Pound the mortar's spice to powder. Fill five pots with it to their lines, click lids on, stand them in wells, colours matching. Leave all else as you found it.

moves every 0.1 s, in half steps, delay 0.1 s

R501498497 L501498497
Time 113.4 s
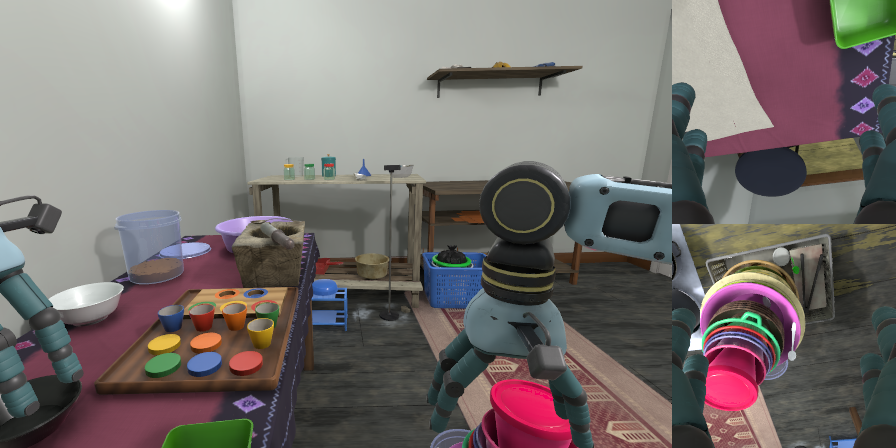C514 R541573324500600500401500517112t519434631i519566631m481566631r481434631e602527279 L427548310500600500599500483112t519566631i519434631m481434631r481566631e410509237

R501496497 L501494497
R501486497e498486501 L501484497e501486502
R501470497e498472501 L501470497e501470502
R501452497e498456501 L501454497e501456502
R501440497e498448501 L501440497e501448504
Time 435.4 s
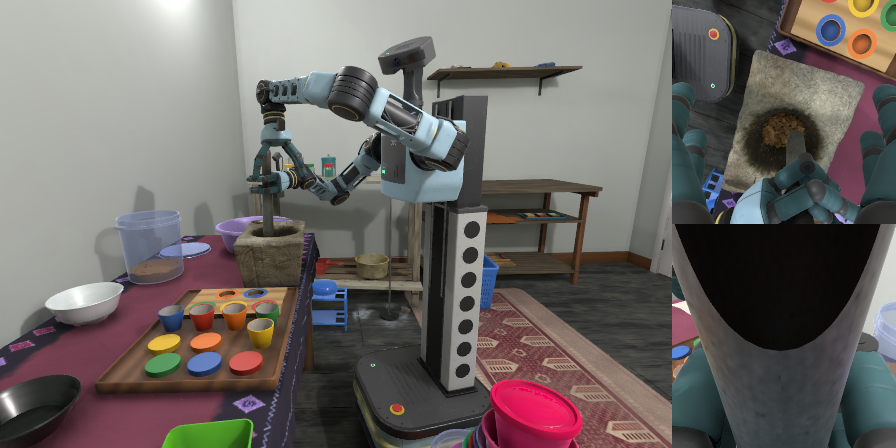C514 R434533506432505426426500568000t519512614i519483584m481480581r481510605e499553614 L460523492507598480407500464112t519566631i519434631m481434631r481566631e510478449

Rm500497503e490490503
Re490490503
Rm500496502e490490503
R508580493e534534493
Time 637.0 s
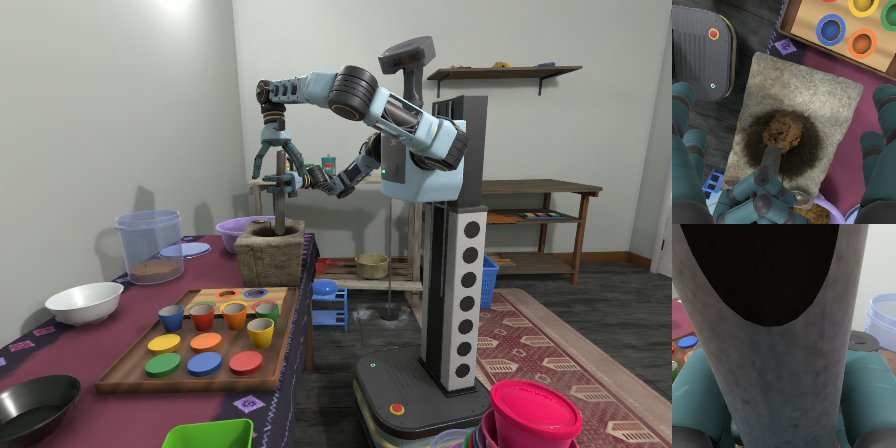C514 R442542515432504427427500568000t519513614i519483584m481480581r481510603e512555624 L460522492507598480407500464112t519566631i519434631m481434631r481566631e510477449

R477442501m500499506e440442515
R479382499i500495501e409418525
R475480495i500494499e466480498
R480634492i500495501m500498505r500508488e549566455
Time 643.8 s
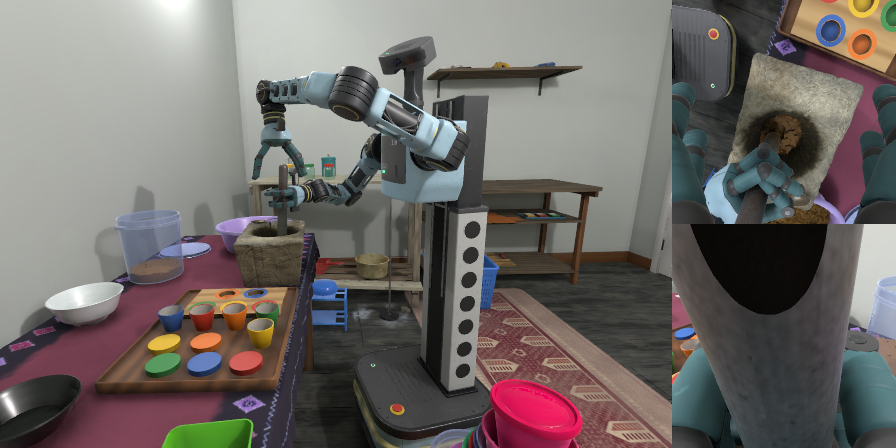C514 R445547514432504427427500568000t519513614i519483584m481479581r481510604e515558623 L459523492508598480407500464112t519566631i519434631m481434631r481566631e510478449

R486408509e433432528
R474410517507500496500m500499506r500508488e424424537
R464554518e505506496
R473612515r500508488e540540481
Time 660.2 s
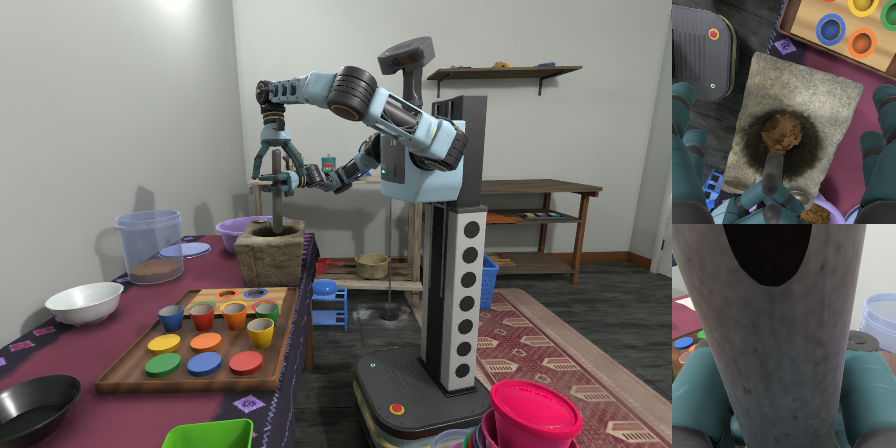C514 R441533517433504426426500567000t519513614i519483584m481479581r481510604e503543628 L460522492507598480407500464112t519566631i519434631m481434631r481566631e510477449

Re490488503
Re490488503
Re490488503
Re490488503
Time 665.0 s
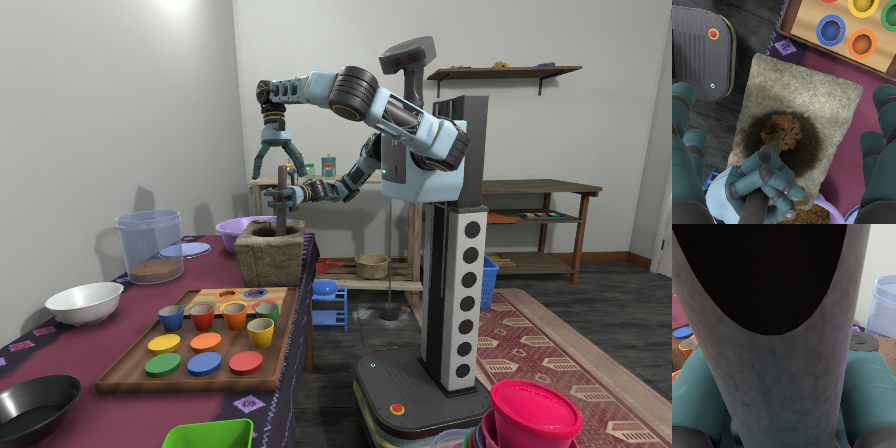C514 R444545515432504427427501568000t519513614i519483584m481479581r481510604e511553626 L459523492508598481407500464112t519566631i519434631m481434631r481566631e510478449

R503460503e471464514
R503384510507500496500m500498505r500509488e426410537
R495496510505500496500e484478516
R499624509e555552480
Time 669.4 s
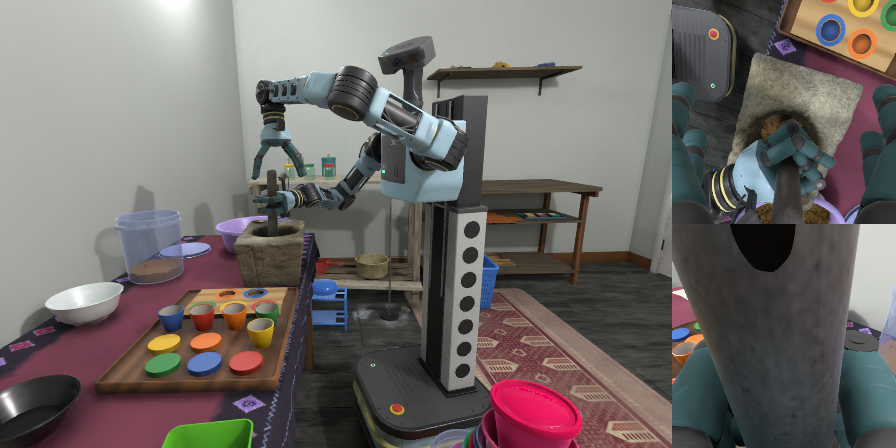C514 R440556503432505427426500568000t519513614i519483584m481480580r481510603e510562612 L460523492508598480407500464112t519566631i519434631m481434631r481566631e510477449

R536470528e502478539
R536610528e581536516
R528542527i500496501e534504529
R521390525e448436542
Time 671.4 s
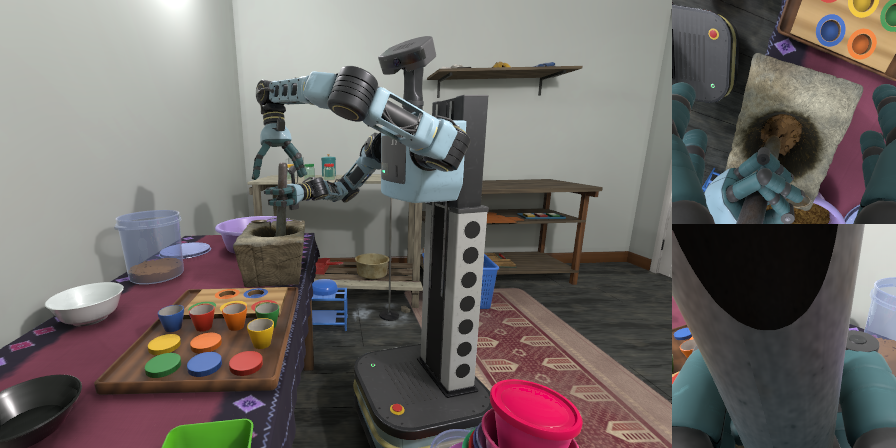C514 R444547515432505427427500568000t519513614i519483584m481480581r481510604e513555625 L459523492508598480407500464112t519566631i519434631m481434631r481566631e510478449

R487416506e440434522
R475402514m500499506e421414534
R463540514m500499506e497502497
R467626509e546558468
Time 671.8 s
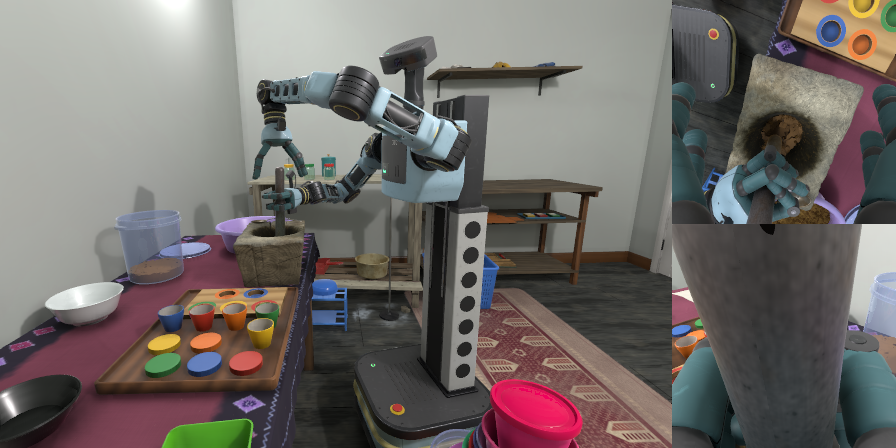C514 R441545516432504427427500568000t519513614i519483584m481480581r481510604e509551626 L459523492508598481407500464112t519566631i519434631m481434631r481566631e510478449

R473516496e498516482
R480356490i500495501e429446500
R486322488i500494499e416432506
R501370489506498498500m500499506e437446506
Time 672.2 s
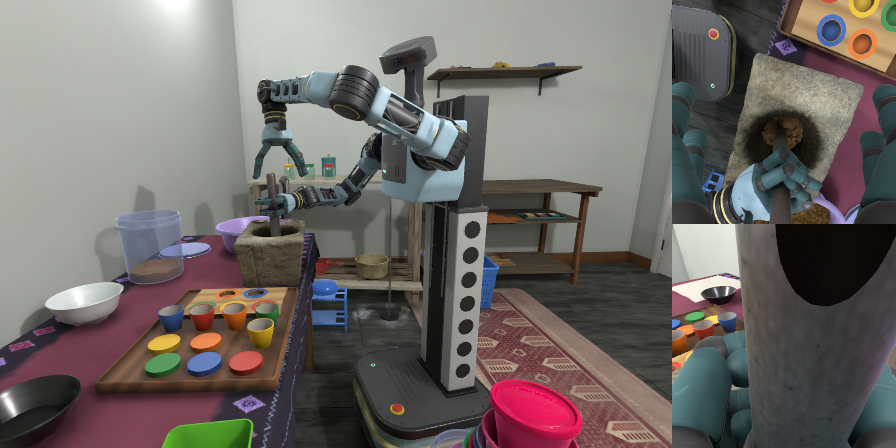C514 R435544516432504427427501568000t519513614i519483584m481480580r481510603e506551623 L460523492507598480407500464112t519566631i519434631m481434631r481566631e510477449

R511442494r500508488e470472503
Ri500495501m500498505e486486502
Re490490503
Ri500496501e492490502
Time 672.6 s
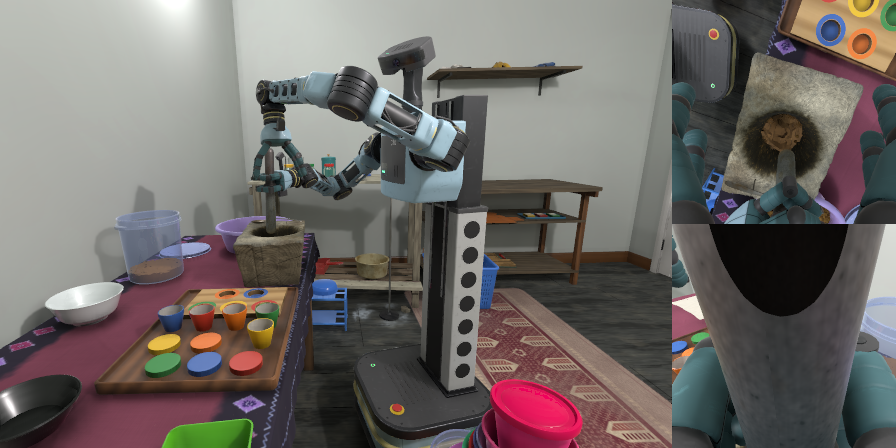C514 R435533515432505426426500568000t519513614i519483584m481480581r481510603e503549623 L460522492507598480407500464112t519566631i519434631m481434631r481566631e510477449

Re490490503
Rm500497504e491488505
Re489488506
R498556492e512520492
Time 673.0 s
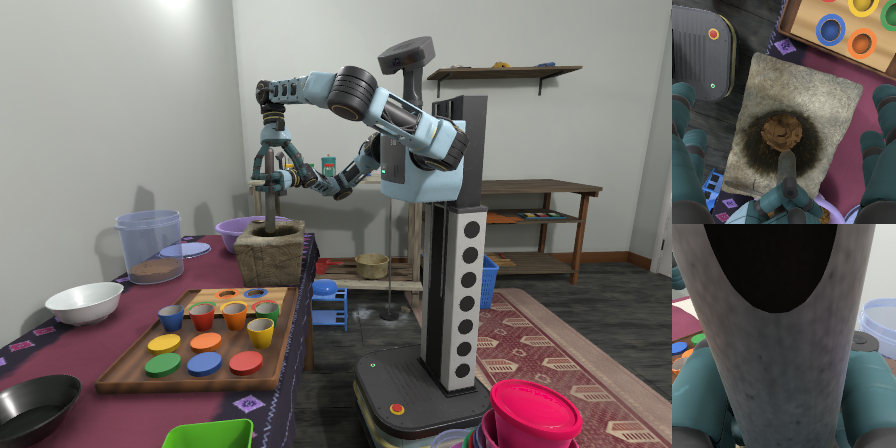C514 R435533515432504426426500568000t519513614i519483584m481480580r481510603e503549623 L459523492508598480407500464112t519566631i519434631m481434631r481566631e510477449

R482688483e566588451
R480696477e566590443
R489516480e482498485
R503414489e442448515
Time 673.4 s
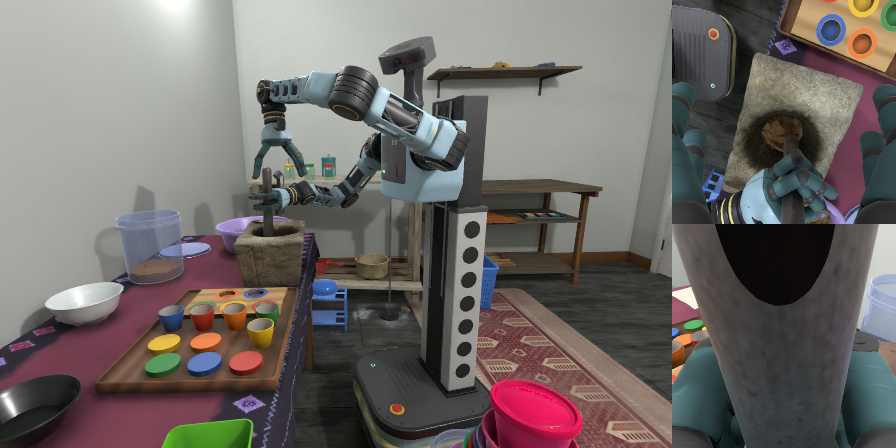C514 R432555512433504426426501568000t519513614i519483584m481480580r481510603e511560616 L460523492507598480407500464112t519566631i519434631m481434631r481566631e510477449

R504522494i500494499m500497503e498502494
R507600496e534534481
R506478492503500497500i500494500e474478504
R506402492i500494499e441444519
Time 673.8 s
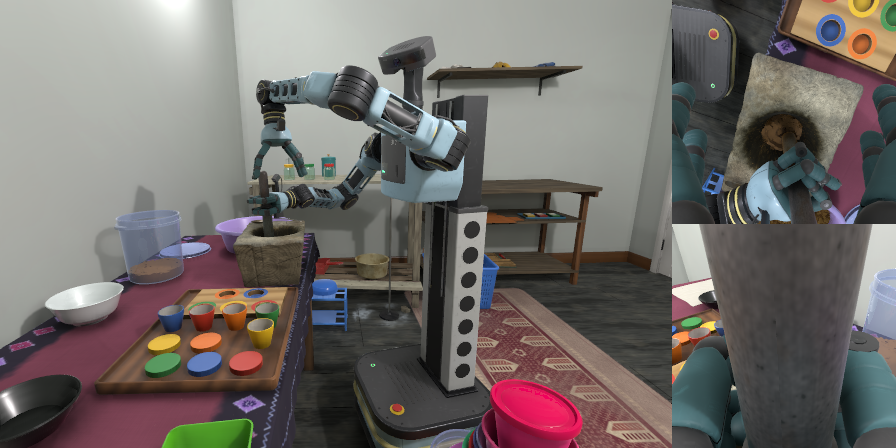C514 R432556511432505426426500568000t519513614i519483584m481480580r481510603e510560616 L460522492507598480407500464112t519566631i519434631m481434631r481566631e510477449

R501520489r500508488e501508489
R507594489e534538476
R508472491i500494500e476480504
R507398496504500499500i500494499e443444520
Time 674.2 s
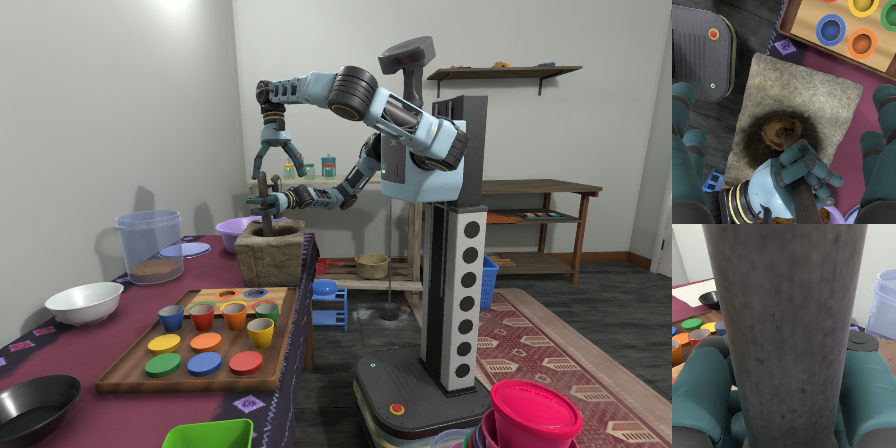C514 R432556509432505426426500568000t519513614i519483584m481480580r481510603e509560615 L460523492507598480407500464112t519566631i519434631m481434631r481566631e510477449

R503518497r500508488e504506494
R508596498e539538483
R508476498i500494500e480480509
R508400498i500494499e442442523
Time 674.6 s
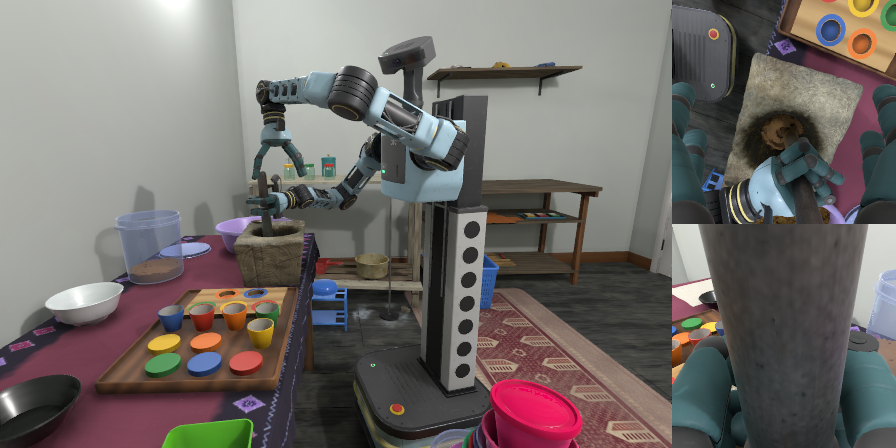C514 R432556509432505426426500568000t519513614i519483584m481480580r481510603e508560614 L460523492507598480407500464112t519566631i519434631m481434631r481566631e510477449

R503518495e504506494
R507596496e538538481
R508474493i500494501e478480505
R510396493i500494499e443444518
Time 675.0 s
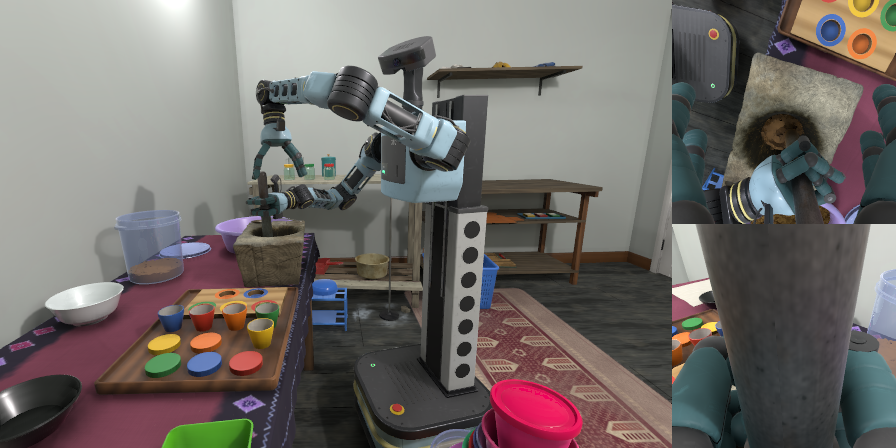C514 R432556508432505427426500568000t519513614i519483584m481480580r481510603e508560614 L460523492507598480407500464112t519566631i519434631m481434631r481566631e510477449

R507516489e503508491
R515596487e541542476
R520474483i500494500e480488496
R527402479i500494499e446456507
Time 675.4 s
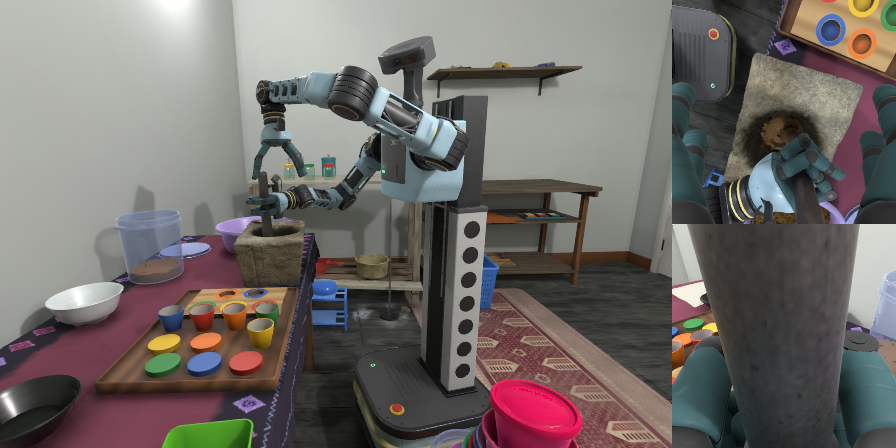C514 R433556507432505426426500568000t519513614i519483584m481480580r481511603e508560613 L460523492507598480407500464112t519566631i519434631m481434631r481566631e510477449

R527518474r500508488e513518481
R538596480e553548477
R543474490i500495501e495494504
R549400501i500494499e460458526
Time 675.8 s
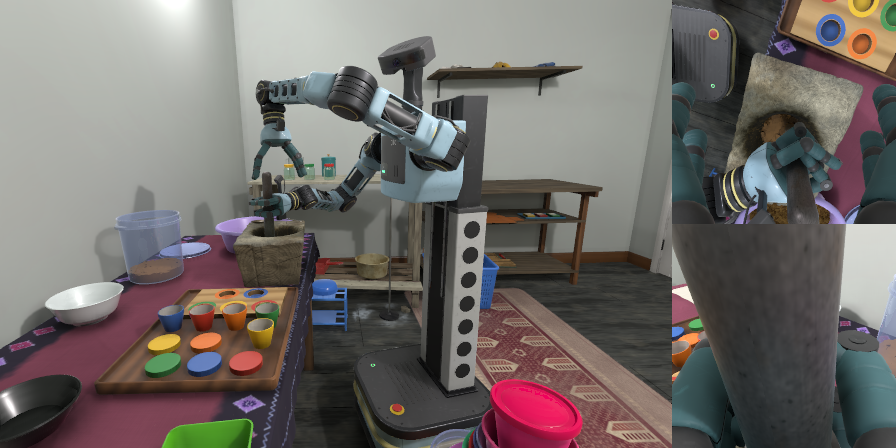C514 R437556503432505427426500568000t519512614i519483584m481480580r481511603e509562611 L460523492507598480407500464112t519566631i519434631m481434631r481566631e510477449

R545518504500500500500e533512510
R548596512e572538508
R539472523i500495501e499480536
R534398533e457440556
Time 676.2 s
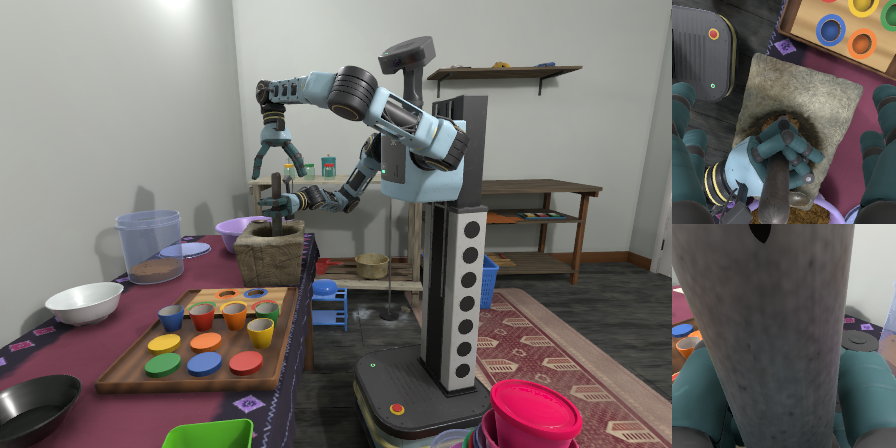C514 R444556504432505427426500568000t519512614i519483584m481480580r481510603e513563614 L460523492507598481407500464112t519566631i519434631m481434631r481566631e510477449

R521508539i500496501e524488541
R515608541e575522524
R502500539e505472542
R491388538e436416554
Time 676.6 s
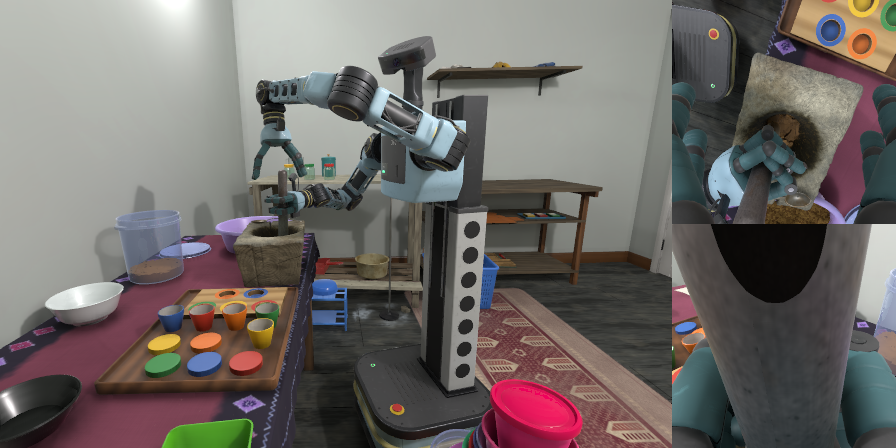C514 R446555510432504426426500568000t519513614i519483584m481480581r481510603e517561620 L460523492507598481407500464112t519566631i519434631m481434631r481566631e510477449

R476480537m500497503r500508488e480464536
R474612531e549528497
R475554519e509502508
R475390508e417416529
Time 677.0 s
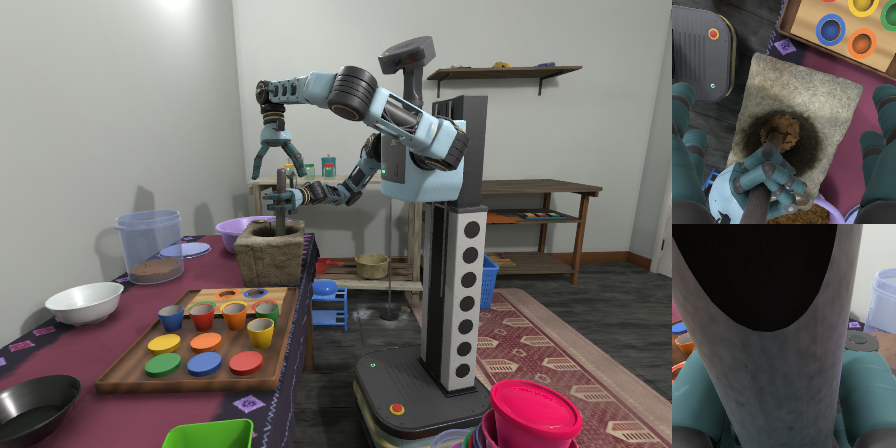C514 R442555516432503426426500568000t519513614i519483584m481479581r481510604e517559623 L460523492508598480407500464112t519566631i519434631m481434631r481566631e510477449

R467426502i500494500m500497504r500508488e425436520
R459580496i500494499m500497504e507528468
R472600492r500508488e517538469
R484450490e449456504
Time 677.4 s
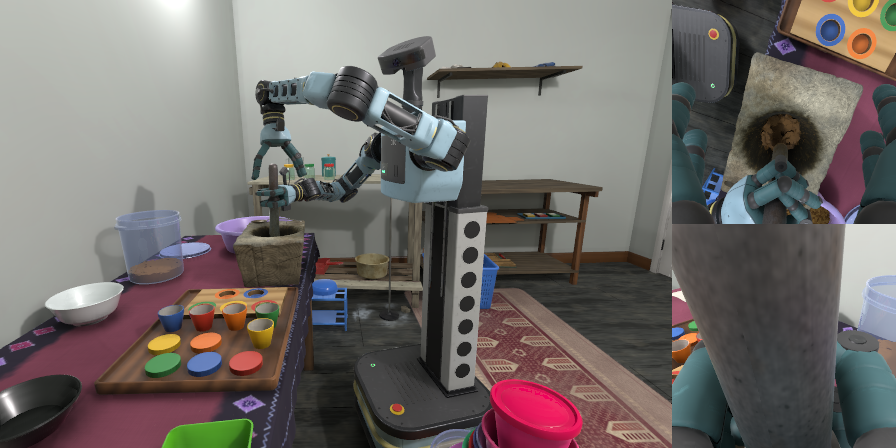C514 R435554516432504427427501568000t519513614i519483584m481479580r481510603e512558621 L459523492508598480407500464112t519566631i519434631m481434631r481566631e510477449

R496386493506500498500m500498505e424420525
R491516492e491502490
R498618488m500499506e541556464
R501512477i500494500e484504482
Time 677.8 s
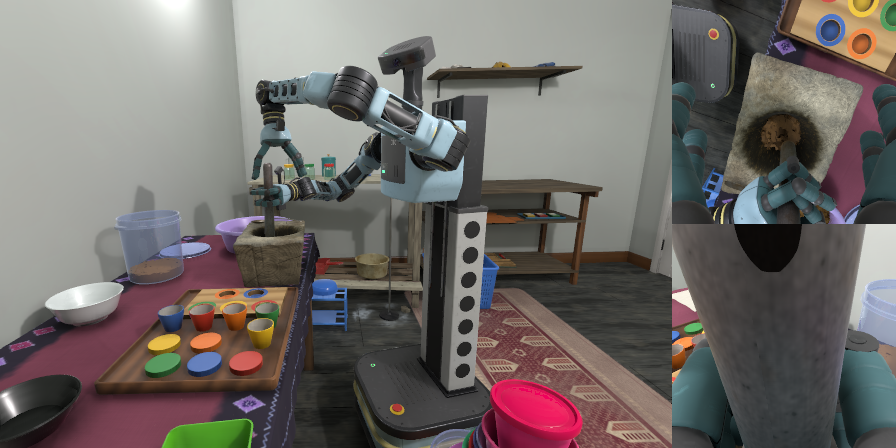C514 R433550514432505427427500568000t519513614i519483584m481479580r481510603e509556620 L459523492508598480407500464112t519566631i519434631m481434631r481566631e510477449

R503350472e416428502
R507318477i500494499e407410511
R512376486m500499506e438432509
R513452496505498496500e473466507
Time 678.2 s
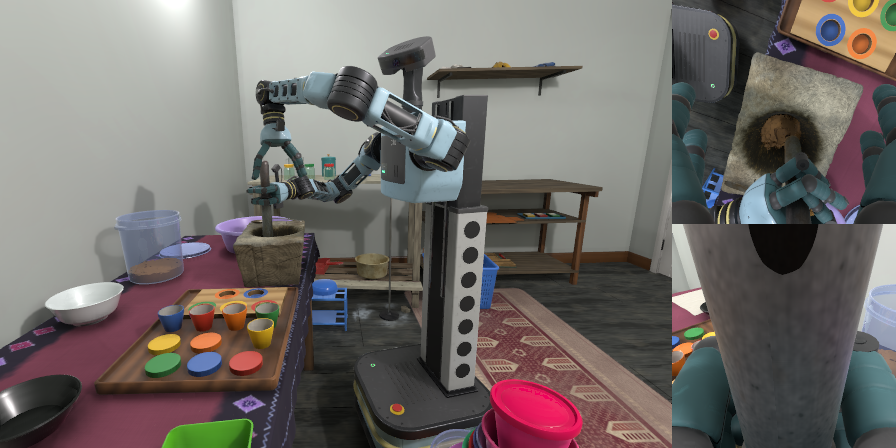C514 R432536510432505427427500568000t519513614i519483584m481480580r481510603e499548620 L459523492508598480407500464112t519566631i519434631m481434631r481566631e510477449

R508478499i500495501e487482504
Rr500508488e490488503
Ri500496501m500498505e490488503
Re490488503
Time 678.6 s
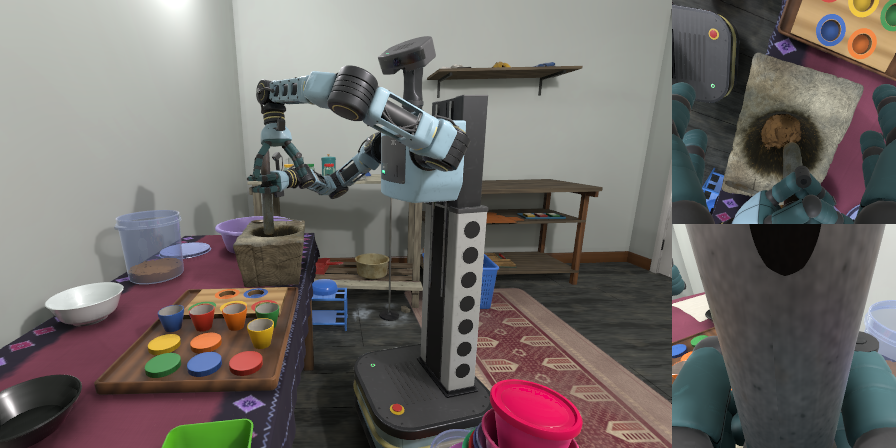C514 R433533510433505426426500568000t519513614i519483584m481480580r481510603e498547620 L459523492508598480407500464112t519566631i519434631m481434631r481566631e510477449

Re490488503
Re490488503
R506496498m500497504e490488503
R500582487e524540484
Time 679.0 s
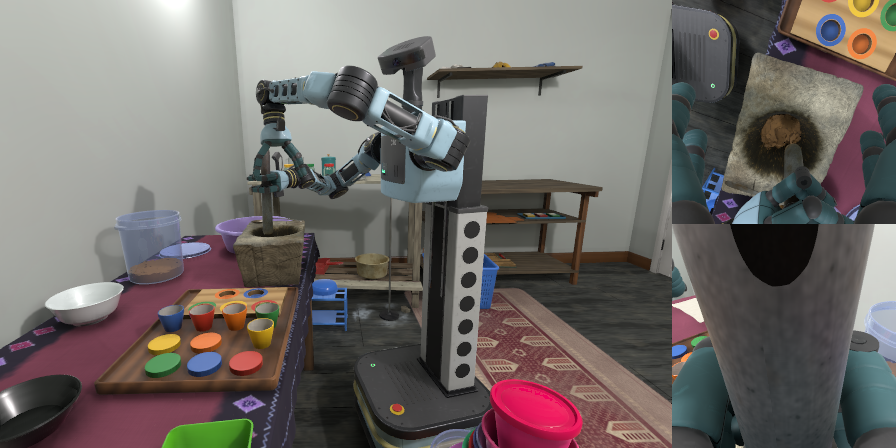C514 R433533510433504426426500567000t519513614i519483584m481480580r481510603e499547620 L460523492508598480407500464112t519566631i519434631m481434631r481566631e510477449

R495714472504500499500e585614437
R505670463e562592444
R524470463e470488480
R538422469505500496500i500494499m500497504e452464501
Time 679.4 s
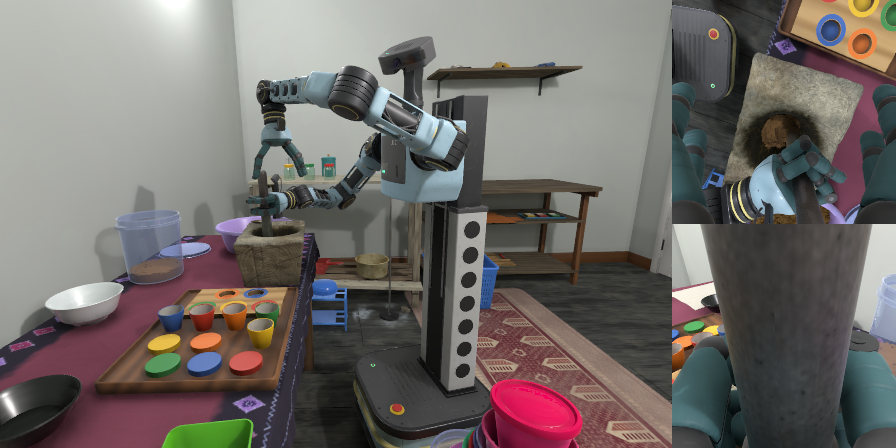C514 R432555506433504426426500567000t519513614i519483584m481480580r481510603e506559613 L460523492507598480407500464112t519566631i519434631m481434631r481566631e510477449

R537558471502500499500r500508488e533536473
R544592481e549546482
R544438494503500497500i500495501e476474510
R546408506i500494499e463456529
